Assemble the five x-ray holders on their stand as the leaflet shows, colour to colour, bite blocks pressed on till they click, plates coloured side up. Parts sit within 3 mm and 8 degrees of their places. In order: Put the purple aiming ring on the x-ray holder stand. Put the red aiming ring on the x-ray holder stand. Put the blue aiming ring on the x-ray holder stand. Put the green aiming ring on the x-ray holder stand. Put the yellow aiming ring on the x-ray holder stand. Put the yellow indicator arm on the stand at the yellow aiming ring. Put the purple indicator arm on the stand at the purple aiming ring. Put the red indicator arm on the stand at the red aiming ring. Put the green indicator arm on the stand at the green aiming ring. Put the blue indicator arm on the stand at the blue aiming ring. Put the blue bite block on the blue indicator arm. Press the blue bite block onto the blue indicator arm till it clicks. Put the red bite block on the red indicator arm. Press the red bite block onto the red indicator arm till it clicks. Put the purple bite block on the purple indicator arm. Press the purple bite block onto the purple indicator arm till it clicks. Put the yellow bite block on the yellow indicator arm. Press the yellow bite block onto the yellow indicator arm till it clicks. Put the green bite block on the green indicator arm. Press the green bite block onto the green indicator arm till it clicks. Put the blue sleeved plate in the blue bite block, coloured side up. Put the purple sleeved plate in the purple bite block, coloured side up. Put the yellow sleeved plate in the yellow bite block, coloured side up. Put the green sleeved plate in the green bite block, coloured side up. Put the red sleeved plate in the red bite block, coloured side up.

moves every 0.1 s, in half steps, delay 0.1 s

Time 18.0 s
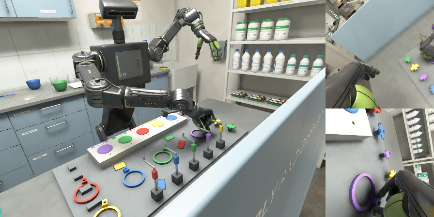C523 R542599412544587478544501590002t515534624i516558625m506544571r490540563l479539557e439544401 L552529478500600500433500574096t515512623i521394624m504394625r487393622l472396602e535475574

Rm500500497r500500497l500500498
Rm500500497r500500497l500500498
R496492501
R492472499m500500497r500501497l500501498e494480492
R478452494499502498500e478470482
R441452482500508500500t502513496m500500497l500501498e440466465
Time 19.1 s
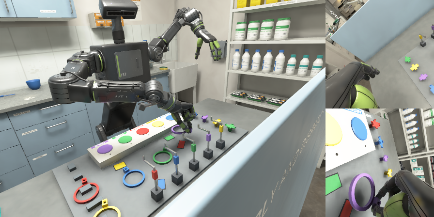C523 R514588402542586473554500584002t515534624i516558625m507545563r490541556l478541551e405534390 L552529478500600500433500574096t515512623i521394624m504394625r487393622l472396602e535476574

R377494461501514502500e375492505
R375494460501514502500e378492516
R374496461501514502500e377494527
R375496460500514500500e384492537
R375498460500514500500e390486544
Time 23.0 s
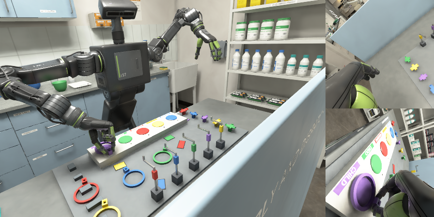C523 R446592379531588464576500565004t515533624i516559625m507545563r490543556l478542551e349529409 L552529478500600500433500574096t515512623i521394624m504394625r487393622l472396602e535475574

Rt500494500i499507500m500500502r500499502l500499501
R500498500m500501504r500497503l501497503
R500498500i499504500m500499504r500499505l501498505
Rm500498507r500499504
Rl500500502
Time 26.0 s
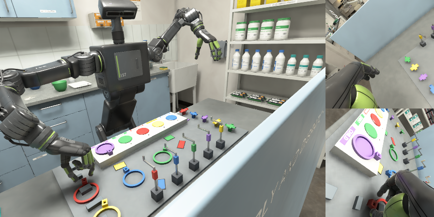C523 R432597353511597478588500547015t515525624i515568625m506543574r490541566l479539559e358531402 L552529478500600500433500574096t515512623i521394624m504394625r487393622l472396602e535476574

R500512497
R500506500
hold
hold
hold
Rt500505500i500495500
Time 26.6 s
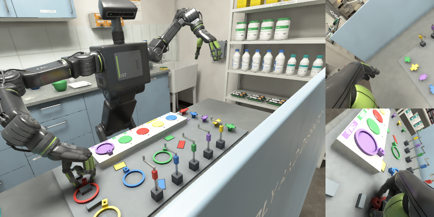C523 R432599352512597478588500547015t515525624i515568625m506543574r490541566l479539559e359532402 L552529478500600500433500574096t515512623i521394624m504394625r487393622l472396602e535476574

hold
Ri500495500
Rt500504500i500495500
Ri500495500
Rt500504500i501495500
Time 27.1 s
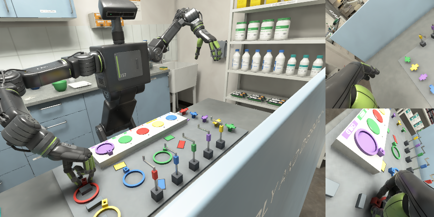C523 R432599352512597478588500547005t515532624i515560626m506543574r490541566l479539559e359532402 L552529478500600500433500574096t515512623i521394624m504394625r487393622l472396602e535476574

Rt500504500i501495500
Rt500501499i500497499
Rt501506498i501493497m500500498r500500499l500500499
Rt501511497i502489496m500500497r500500497l500500497
Rt501513496i502488496m500500497l501500497
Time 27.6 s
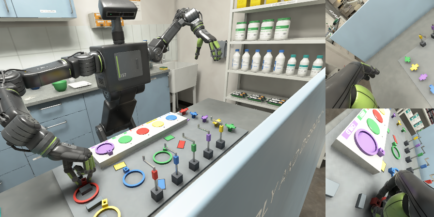C523 R432599352512597478588500547003t515533624i516558625m506544573r490541564l479539558e359532402 L552529478500600500433500574096t515512623i521394624m504394625r487393622l472396602e535476574

Rt501513496m500500497r500500497
Rm500500497r500500497l501501497
Rm500500497
Rm500500497r500500497l500500498
R500484503m500500497l500500498
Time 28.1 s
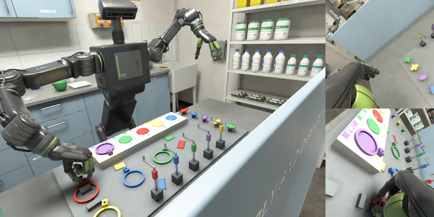C523 R432599352512597478588500547002t515534624i516558625m506544568r490541560l479540554e359532402 L552529478500600500433500574096t515512623i521394624m504394625r487393622l472396602e535476574

R501460504500502500500m500500497r500501497l500500498
R507440512500514500500
R518436527500532500500m500500497l500501499
R527446535498548501500r499501499l500501499
R533466540500556500500
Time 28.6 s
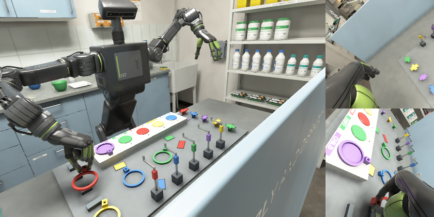C523 R436587357506597475596501527002t515534624i516558625m506544564r490542557l479541552e353529405 L552529478500600500433500574096t515512623i521394624m504394625r487393622l472396602e535476574

R535482541500558497500m500501499r500501499l500501499
R535488541500558497500
R533490540500558500500
R536494540500558500500
R538496539500560500500
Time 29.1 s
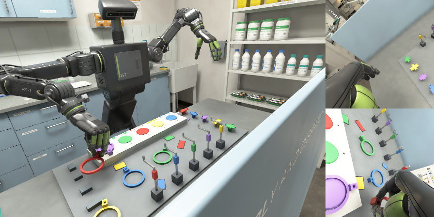C523 R444584367493597475597501474002t515534624i516558625m506545563r490542556l478542551e353528406 L552529478500600500433500574096t515512623i521394624m504394625r487393622l472396602e535476574

R536496540500564500500
R540496542499570498500e567500456
R541496544499572498500
R541496544499572498500
R540500545500572500500
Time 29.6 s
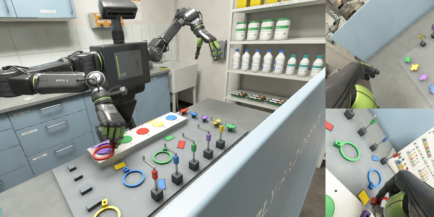C523 R455583379481597484563499422002t515534624i516558625m506545563r490542556l478542551e372530395 L552529478500600500433500574096t515512623i521394624m504394625r487393622l472396602e535475574

R540500545501572502500
R540502545501572502500e633514476
R538502546501572502500e631498487
R538502546501572502500e626476496
R538502546501572502500e620460505
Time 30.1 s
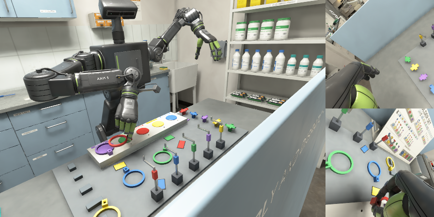C523 R465584391475597499502500400002t515534624i516558625m506545563r490542556l478542551e406530389 L552529478500600500433500574096t515512623i521394624m504394625r487393622l472396602e535475574

R537502545501572502500e612450514 Le502500499
R536500543501572502500e601452523
R535502541501570502500e586460527
R533502540502564499500e572466528
R527504535502554499500e562470528
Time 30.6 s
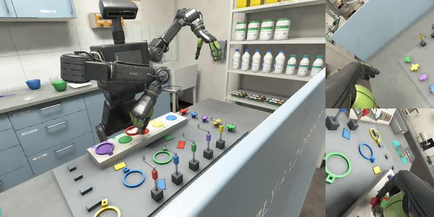C523 R476586403479597515442500419002t515534624i516558625m506545563r490542556l478542551e431519395 L552529478500600500433500574096t515512623i521394624m504394625r487393622l472396602e535476574

R518506524500542500500t503512497e542478521
R509508515500526500500e527486515
R503506508502512499500e513494507
hold
hold
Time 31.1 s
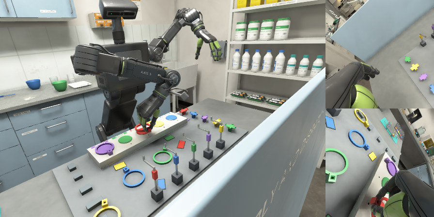C523 R479587407483597519425500434002t516534624i516558625m506545563r490542556l478542551e437515399 L552529478500600500433500574096t515512623i521394624m504394625r487393622l472396602e535476574

hold
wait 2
R494498499t500512496
hold
R496498498
hold
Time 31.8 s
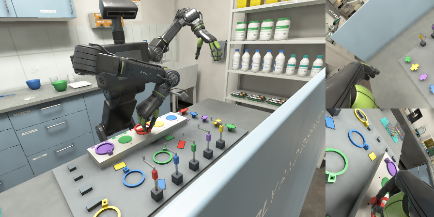C523 R479587407483597519425500434002t515534624i516558625m506545563r490542556l478542551e437515399 L552529478500600500433500574096t515512623i521394624m504394625r487393622l472396602e535476574

hold
R500502503500498503500
R499508506499496506500e517498509
R499512506e519492511
R498510501e511492507
R497510500e511492507
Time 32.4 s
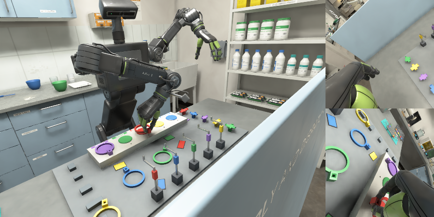C523 R479589408480596519427498432002t515534624i516558625m506545563r490542556l478542551e440514400 L552529478500600500433500574096t515512623i521394624m504394625r487393622l472396602e535476574

R497510500e506494505
R497506500500500500500e508490507
R497504500e508490507
hold
hold
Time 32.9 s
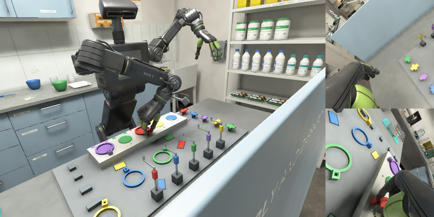C523 R479592408480596519426498432002t515534624i516558625m506545563r490542556l478542551e441512402 L552529478500600500433500574096t515512623i521394624m504394625r487393622l472396602e535476574

hold
Rt501509497i501490497
Rt500503499i500497499
Rt500499500i500501500
Rt500497500i500503500
Rt500495500i499505500
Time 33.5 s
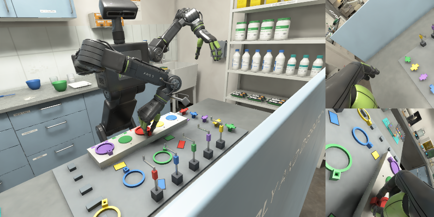C523 R479592407480596519426498432005t515533624i516560626m506545563r490542556l478542551e441512402 L552529478500600500433500574096t515512623i521394624m504394625r487393622l472396602e535476574

Rt500493500i499508500m500498503r500500503l500499504
Rt500496500i499506500m500498505r500499504l500499503
Ri500503500m500499508r500498507l501498506
Rl500499503
Rm500500504r500499505l500500503
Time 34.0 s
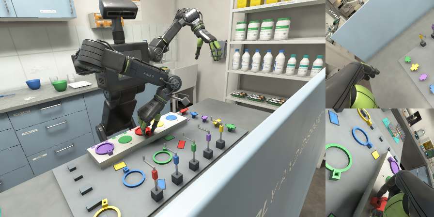C523 R479592407480596519427498432013t515527624i515568626m507543570r490541562l479540556e441512402 L552529478500600500433500574096t515512623i521394624m504394625r487393622l472396602e535476574

Rm500500502r500500502l500500502
Rm500500502r500500502l501499502
Rl501500501
R497496500t500499500i500501499m500501502l500500501
R499478498l500500501
R500460490i500501500e498466507
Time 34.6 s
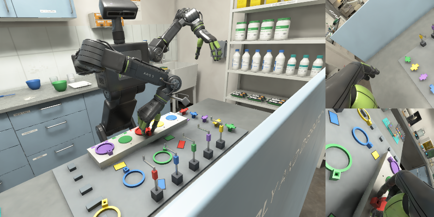C523 R479591407480596519426498432014t515526624i515568625m507543574r490540566l479539559e441511402 L552529478500600500433500574096t515512623i521394624m504394625r487393622l472396602e535476574

R490456465496500495500e482452503
R475464436491500492500e460460491
R463482413490498490500e443480478
R456498400489498486500e431498470
R452510396486500485500e428510469
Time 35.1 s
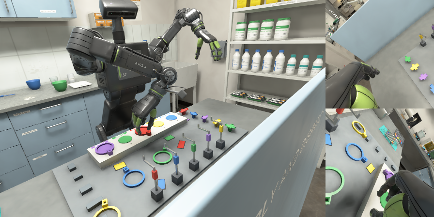C523 R475583392486598513427498432016t515526624i515569625m507544574r490540566l479539560e429503398 L552529478500600500433500574096t515512623i521394624m504394625r487393622l472396602e535476574

R453512397486500485500
R456514407487500487500
R463514420489498489500
R472514441491498492500e458528485
R479514460494500495500e469536486
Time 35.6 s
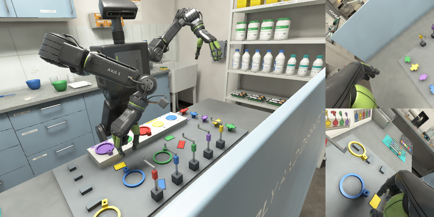C523 R464587366498600503427500431016t515526624i515569625m507544574r490540566l479539560e414508392 L552529478500600500433500574096t515512623i521394624m504394625r487393622l472396602e535476574

R490508480
R496502495
R500498503499500498500
hold
R498500501
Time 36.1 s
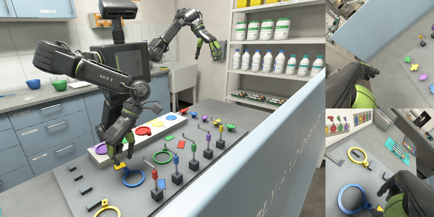C523 R463589363500600501427500431016t515526624i515569625m507544574r490540566l479539560e412511392 L552529478500600500433500574096t515512623i521394624m504394625r487393622l472396602e535476574

R498516501499500498500
R500534503498500497500
R500538503
R501532502
R500522500
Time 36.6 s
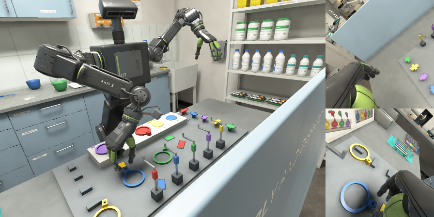C523 R463596363501600500427500431016t515526624i515569625m507544574r490540566l479539560e413515391 L552529478500600500433500574096t515512623i521394624m504394625r487393622l472396602e535476574

R498514501
R498506501e499512498
hold
hold
hold
